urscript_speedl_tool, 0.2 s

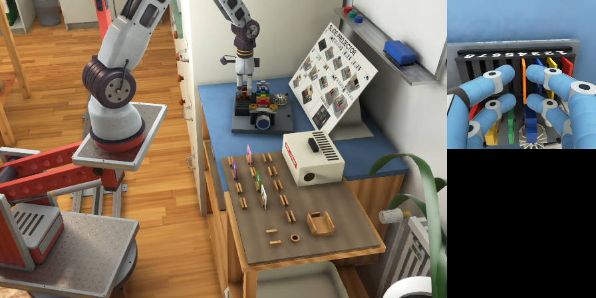R 71 841 1463, 1 100 4, 7 -4 100, 11, tips 19 -14 146, 18 13 146, -18 13 146, -18 -15 147. Base. Camera 924, -1 61 79, 100 1 0

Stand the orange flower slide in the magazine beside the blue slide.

speedl(in_tool([0.000, 0.000, 0.000, 0.00, 0.00, 0.00]), a=5)
rq_move(217)
set_thumb([0.000, 0.000, 0.000])
set_index([0.000, 0.009, -0.001])
set_middle([0.000, 0.006, -0.001])
set_ring([0.000, 0.000, 0.000])
set_base([0.000, 0.000, 0.00])
